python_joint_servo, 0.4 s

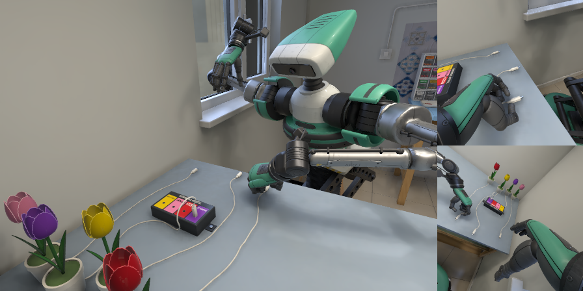R joints 145 64 -65 126 110 -101 53, 366 -163 296, 0 0 -100, 96 29 0, 96, tips 15 -12 123, 21 106 124, 4 106 125, -13 107 122, -28 104 102. L joints 116 65 -101 116 128 -56 -17, 431 98 23, -42 -20 -89, -43 90 0, 10, tips 18 -29 106, 17 -65 108, 6 -44 74, -10 -41 66, -22 -39 59. Torso joints 107. Base. Camera 862 532 420, -48 -79 -38, -84 54 -6
right.servo_j([2.526, 1.118, -1.127, 2.206, 1.924, -1.766, 0.920])
right.gripper.move(0.096)
right.move_thumb(0.015, -0.012, 0.123)
right.move_index(0.021, 0.106, 0.124)
right.move_middle(0.004, 0.106, 0.125)
right.move_ring(-0.013, 0.107, 0.122)
right.move_little(-0.028, 0.104, 0.102)
left.servo_j([2.032, 1.127, -1.765, 2.028, 2.238, -0.976, -0.302])
left.gripper.move(0.010)
left.move_thumb(0.018, -0.029, 0.106)
left.move_index(0.017, -0.065, 0.108)
left.move_middle(0.006, -0.044, 0.074)
left.move_ring(-0.010, -0.041, 0.066)
left.move_little(-0.022, -0.039, 0.059)
torso.move(0.107)
base.move(0.000, 0.000, 0.000)

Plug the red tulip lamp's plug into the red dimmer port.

left.servo_j([1.983, 1.104, -1.784, 2.047, 2.193, -0.911, -0.298])
left.move_thumb(0.018, -0.030, 0.107)
left.move_ring(-0.010, -0.041, 0.065)
left.move_little(-0.021, -0.039, 0.059)
